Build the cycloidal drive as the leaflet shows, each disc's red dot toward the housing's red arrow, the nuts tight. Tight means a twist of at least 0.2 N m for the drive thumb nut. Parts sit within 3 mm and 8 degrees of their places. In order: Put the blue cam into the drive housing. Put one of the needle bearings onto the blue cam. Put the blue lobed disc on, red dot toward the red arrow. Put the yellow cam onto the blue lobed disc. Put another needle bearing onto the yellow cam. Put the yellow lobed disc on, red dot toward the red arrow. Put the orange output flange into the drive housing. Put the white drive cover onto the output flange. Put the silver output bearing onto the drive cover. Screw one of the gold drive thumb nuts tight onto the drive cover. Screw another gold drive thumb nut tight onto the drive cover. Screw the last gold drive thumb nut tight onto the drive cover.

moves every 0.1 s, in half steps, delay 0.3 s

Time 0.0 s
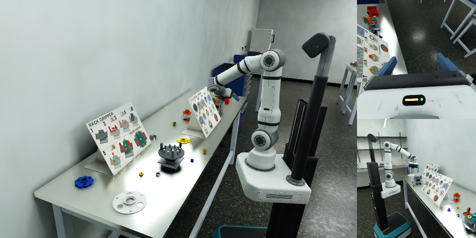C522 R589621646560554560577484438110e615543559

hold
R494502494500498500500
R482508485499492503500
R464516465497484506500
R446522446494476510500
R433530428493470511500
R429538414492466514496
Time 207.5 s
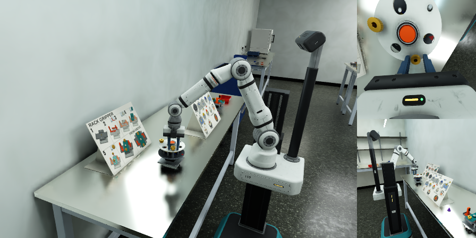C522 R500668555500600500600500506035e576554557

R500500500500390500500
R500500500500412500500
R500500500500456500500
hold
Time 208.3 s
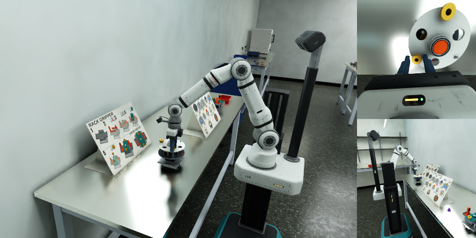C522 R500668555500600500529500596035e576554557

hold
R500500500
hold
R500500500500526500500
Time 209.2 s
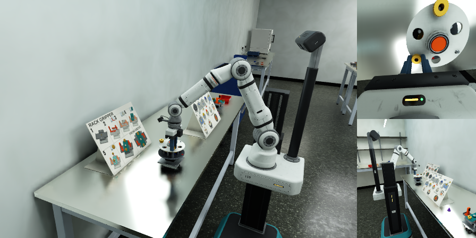C522 R500668555500600500550500587024e576554557

R502500502500612500500
R503500504500612502500
R505500503500612502500
R505500503500612500500
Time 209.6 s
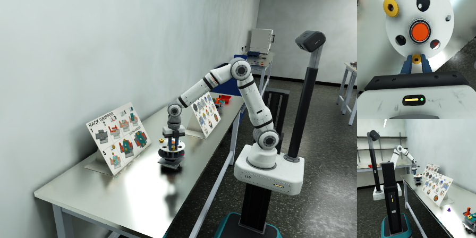C522 R500668555500600500597500523024e576554557

R505500503500612500500
R507500503500612500500
R507500503498612500500
R508500501498612498500
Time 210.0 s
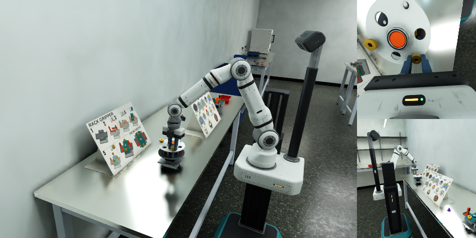C522 R500668555500600500583500444024e576554557

R508500501500612498500
R508500501500612498500
R508500499498612498500
R508500499498612498500
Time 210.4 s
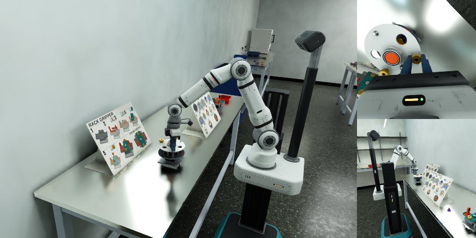C522 R499668555499600500516500401024e576554557

R508500497498612498500
R508500497498612498500
R508500497498612500500
R505500495498612500500
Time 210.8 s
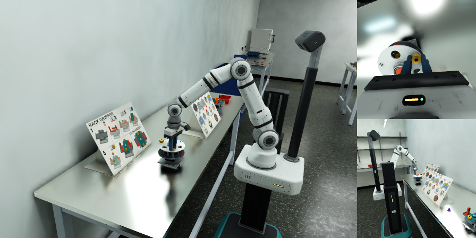C522 R500668555499600500438500421024e576554557

R505500495498612500500
R505500495498612500500
R503500495498610500500
R503500495498610500500
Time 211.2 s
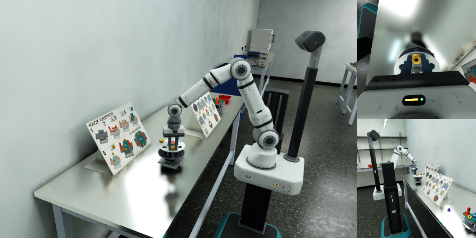C522 R500668555500600501400500492024e576554557

R503500495498612500500
R501500496498612502500
R502500498498588502500
R502500498500544500500
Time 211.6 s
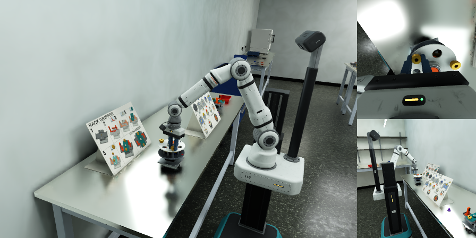C522 R500668555500600500426500567024e575554557

hold
hold
hold
R500500498500500500511
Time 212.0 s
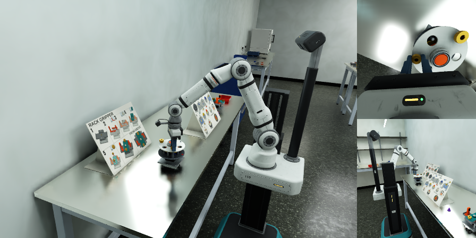C522 R500668555500600500477500597024e576554557

hold
hold
hold
R500500500500474500500
R502500500500432500500
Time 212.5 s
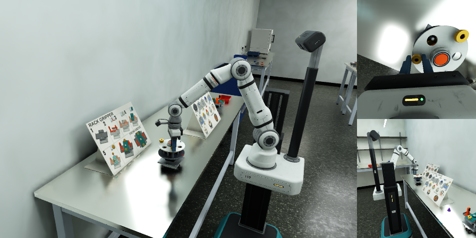C522 R500668555500600500478500598032e576554557

R502500500500400500500
R500498500500390500500
R498500500500388500500
R500500500500388500500
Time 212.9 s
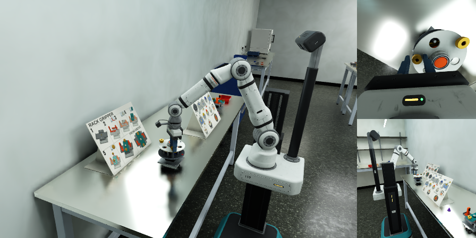C522 R500668555500600500456500590035e576554557

R500500502502388500500
R500498502502388500500
R500500500500388498500
R500500500500388498500
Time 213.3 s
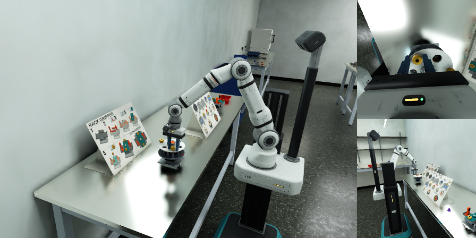C522 R500668555500600500405500530035e576554557

R500500500500388500500
R500500500500388500500
R500500500500388500500
R500500500500388500500
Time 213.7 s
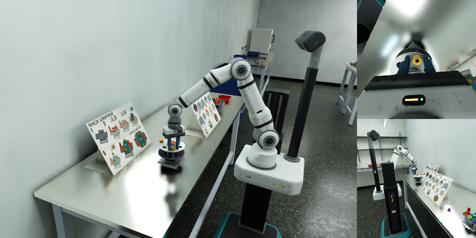C522 R500668555500600500413500450035e576554557

R500500500502388500500
R500500500502388500500
R500500500500390500500
R500498500500390500500
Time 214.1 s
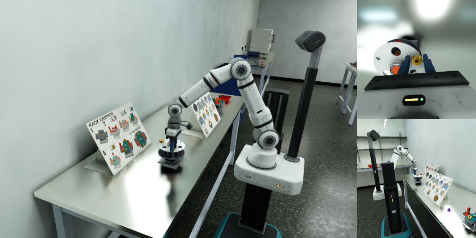C522 R500668555500600499478499402035e576554557

R500498500500388500500
R500500500500388500500
R500500500500388500500
R502500500502388500500
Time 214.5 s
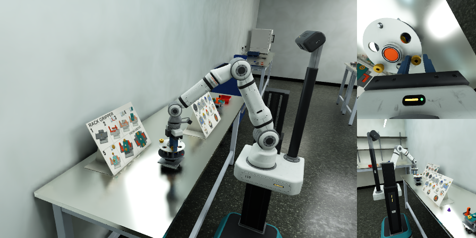C522 R500668555500600500556500417035e576554557

R500500500502388500500
R500500500500388500500
R500500500500388500500
R500500500500388500500
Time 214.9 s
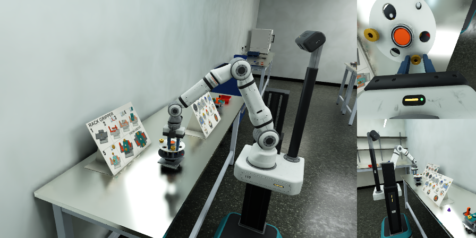C522 R500668555500600500599500485035e576554557

R500500500500388500500
R500500500500388500500
R500498500500414500500
R500498500500458500500
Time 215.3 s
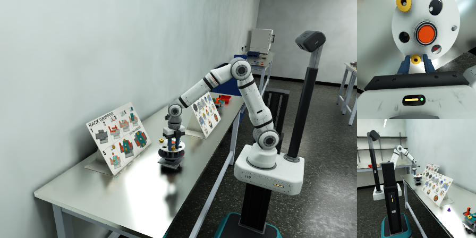C522 R500668555500600500578500562035e576554557

R500500500500488500500
hold
R500500500500500500465
hold
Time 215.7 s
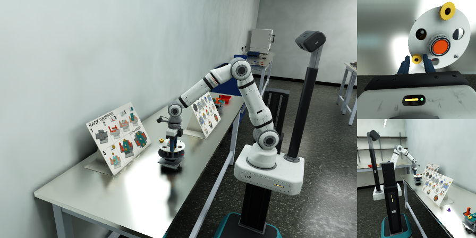C522 R500668555500600500530500596035e576554557

hold
hold
hold
hold
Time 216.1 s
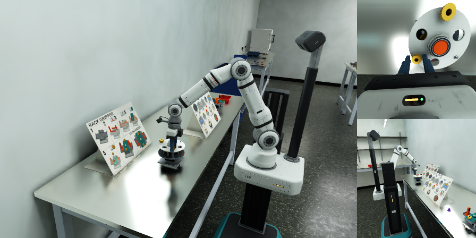C522 R500668555500600500529500596028e576554557

R500500500500526500500
R500500500500570500500
R500500500500600500500
R500500502500610500500
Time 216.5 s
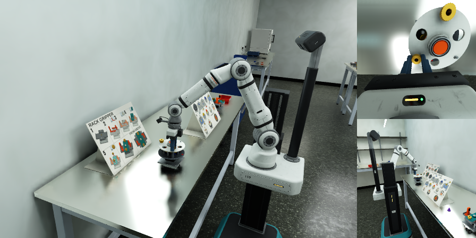C522 R500668555500600500531500595024e576554557

R502500502500612500500
R502500502500612500500
R502500502500612500500
R503500504500612500500
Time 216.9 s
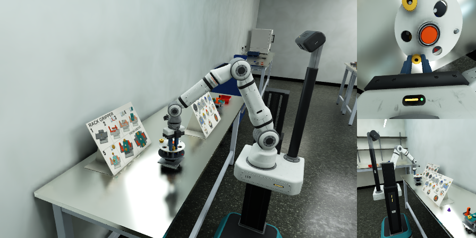C522 R500668555500600500586500551024e575554557

R505500503500612500500
R505500503500612500500
R505500503500612500500
R507500503500612500500
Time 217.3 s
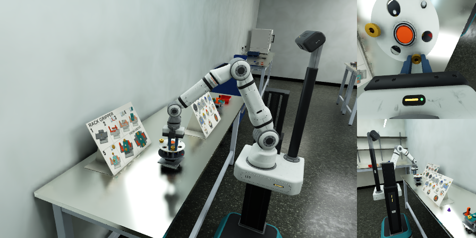C522 R500668555500600500596500472024e575555557

R506500501500612500500
R506500501500612500500
R508500501500612500500
R508500501500612498500
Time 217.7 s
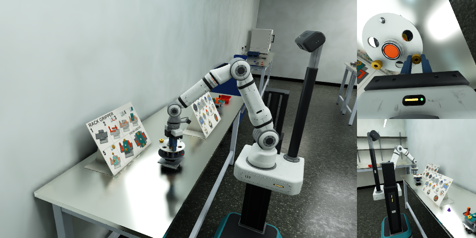C522 R500668555500600500545500411024e575555557

R508500499500612498500
R508500499498612498500
R508500497498612498500
R508500497498612500500
